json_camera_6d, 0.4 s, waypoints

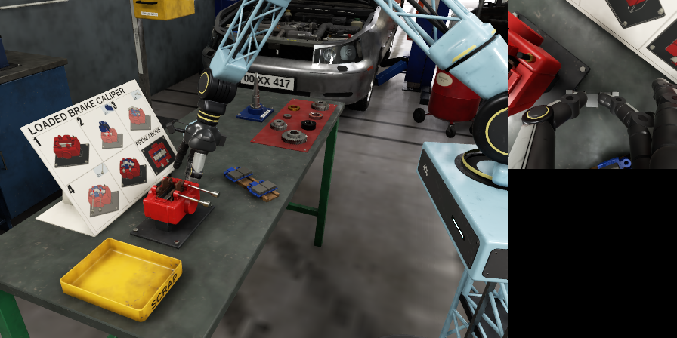R -183 30 1123, -31 90 31, -24 -39 89, 15, tips 0 -20 176, 30 101 174, 0 18 178, -30 103 173. Base. Camera 620, 2 -87 -48
{"arm": {"position": [-0.183, 0.030, 1.123], "rotation": [-0.919, -0.204, -0.337, -0.239, -0.393, 0.888], "gripper": 0.015, "thumb": [0.000, -0.020, 0.176], "index": [0.030, 0.101, 0.174], "middle": [0.000, 0.018, 0.178], "ring": [-0.030, 0.103, 0.173]}, "base": [0.000, 0.000, 0.000]}

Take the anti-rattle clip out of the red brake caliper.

{"arm": {"position": [-0.172, -0.007, 1.153], "rotation": [-0.937, -0.251, -0.245, -0.123, -0.420, 0.899], "gripper": 0.000, "thumb": [0.000, -0.010, 0.172], "index": [0.030, 0.100, 0.175], "middle": [0.000, 0.002, 0.171], "ring": [-0.030, 0.097, 0.175]}, "base": [0.000, 0.000, 0.000]}
